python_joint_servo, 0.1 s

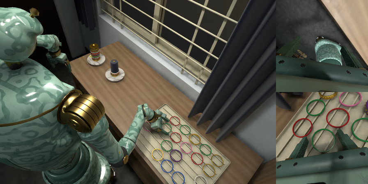R joints 3 20 1 96 2 -94 -73, 405 -496 31, 22 -70 -68, -96 -29 0, 81. L joints 80 60 -91 115 103 -94 95, 423 279 165, 1 0 -100, 17 -98 0, 110. Torso joints 319. Base. Camera -132 -501 980, 58 23 -78, 42 -90 5
right.servo_j([0.045, 0.341, 0.011, 1.669, 0.028, -1.642, -1.272])
right.gripper.move(0.081)
left.servo_j([1.396, 1.046, -1.591, 2.001, 1.789, -1.642, 1.651])
left.gripper.move(0.110)
torso.move(0.319)
base.move(0.000, 0.000, 0.000)

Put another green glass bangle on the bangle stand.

right.servo_j([0.046, 0.343, 0.007, 1.658, 0.025, -1.631, -1.268])
